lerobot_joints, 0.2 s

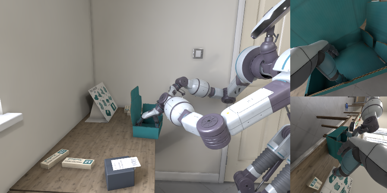R joints 13 51 20 120 76 -54 -98, 635 -460 918, 82 -20 -54, 13 98 -17, 61, tips 21 17 154, 30 99 154, 6 99 155. L joints 86 11 -79 92 26 -76 71, 726 -217 803, 0 -9 -100, -99 17 -2, 97, tips 22 -1 154, 30 -117 155, 6 -118 154. Torso joints 440. Base. Camera 794 1027 1333, -3 -97 -24, -100 3 1
{"right_j1.pos": 12.6, "right_j2.pos": 51.0, "right_j3.pos": 19.7, "right_j4.pos": 120.1, "right_j5.pos": 75.6, "right_j6.pos": -53.8, "right_j7.pos": -98.2, "right_grip.pos": 52, "right_thumb_x.pos": 21.2, "right_thumb_y.pos": 16.9, "right_thumb_z.pos": 153.5, "right_index_x.pos": 30.0, "right_index_y.pos": 98.7, "right_index_z.pos": 154.2, "right_middle_x.pos": 5.5, "right_middle_y.pos": 98.6, "right_middle_z.pos": 154.7, "left_j1.pos": 85.8, "left_j2.pos": 10.8, "left_j3.pos": -79.0, "left_j4.pos": 91.6, "left_j5.pos": 25.8, "left_j6.pos": -75.9, "left_j7.pos": 71.4, "left_grip.pos": 81, "left_thumb_x.pos": 21.8, "left_thumb_y.pos": -0.7, "left_thumb_z.pos": 154.0, "left_index_x.pos": 30.1, "left_index_y.pos": -117.3, "left_index_z.pos": 154.6, "left_middle_x.pos": 5.8, "left_middle_y.pos": -118.2, "left_middle_z.pos": 154.0, "t1.pos": 440.2, "forward.pos": 0.0, "left.pos": 0.0, "turn_left.pos": 0.0}

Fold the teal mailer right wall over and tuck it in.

{"right_j1.pos": 15.7, "right_j2.pos": 49.4, "right_j3.pos": 17.5, "right_j4.pos": 121.4, "right_j5.pos": 73.3, "right_j6.pos": -54.5, "right_j7.pos": -85.9, "right_grip.pos": 52, "right_thumb_x.pos": 21.6, "right_thumb_y.pos": 17.0, "right_thumb_z.pos": 153.6, "right_index_x.pos": 30.2, "right_index_y.pos": 98.3, "right_index_z.pos": 154.2, "right_middle_x.pos": 5.5, "right_middle_y.pos": 98.8, "right_middle_z.pos": 155.0, "left_j1.pos": 85.5, "left_j2.pos": 10.9, "left_j3.pos": -79.1, "left_j4.pos": 91.3, "left_j5.pos": 25.8, "left_j6.pos": -75.3, "left_j7.pos": 71.3, "left_grip.pos": 83, "left_thumb_x.pos": 21.7, "left_thumb_y.pos": 1.6, "left_thumb_z.pos": 153.7, "left_index_x.pos": 30.1, "left_index_y.pos": -117.4, "left_index_z.pos": 154.6, "left_middle_x.pos": 5.9, "left_middle_y.pos": -118.4, "left_middle_z.pos": 154.5, "t1.pos": 439.9, "forward.pos": -0.1, "left.pos": 0.0, "turn_left.pos": 0.0}
